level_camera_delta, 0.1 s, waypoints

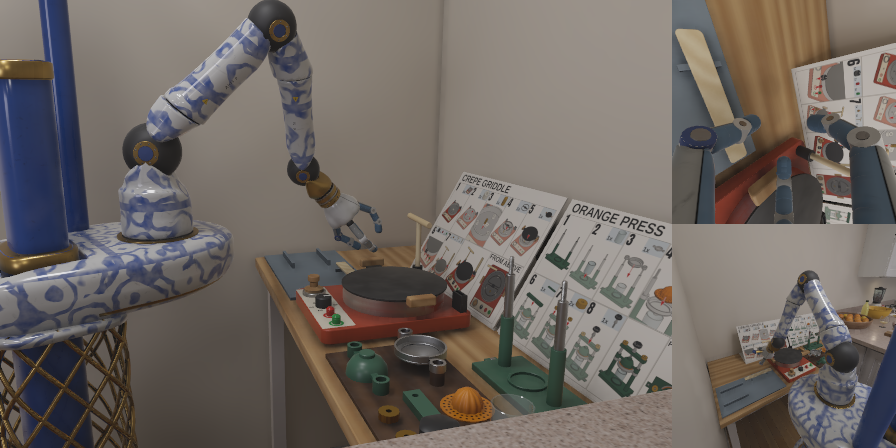R 81 346 1358, 62 73 29, 76 -45 -48, 58, tips 0 -37 146, 32 18 147, -32 18 147. Base. Camera 462, 0 22 98, 100 0 0

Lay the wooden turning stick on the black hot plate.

R477520528474470529501t500500500i500500500m501500500 B500500500
